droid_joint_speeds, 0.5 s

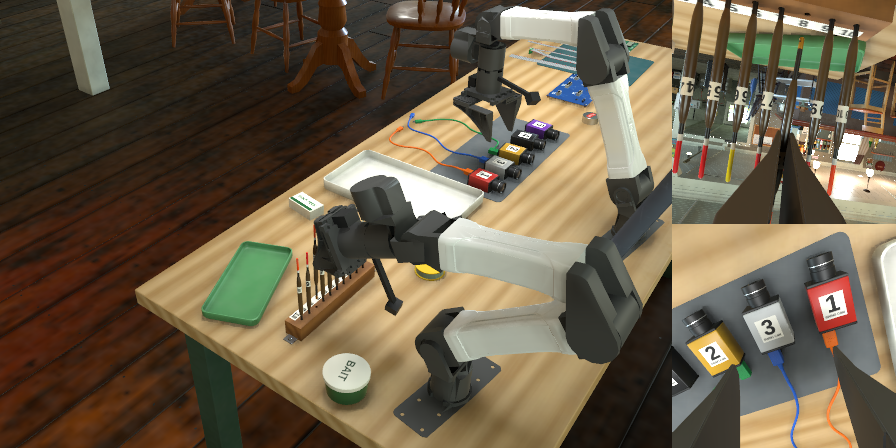R joints 0 27 72 83 90 4, 398 -295 119, -3 0 -100, 5 100 0, 75. L joints -9 -53 154 15 90 -1, 318 339 131, 89 13 -43, -14 99 1, 7. Camera -340 920 839, 59 -56 -58, -69 -72 -1

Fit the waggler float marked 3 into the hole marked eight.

[0.00, 0.00, 0.00, 0.00, 0.00, 0.00, 0.00, -0.01, -0.02, 0.12, -0.09, 0.00, -0.02, 1.00]
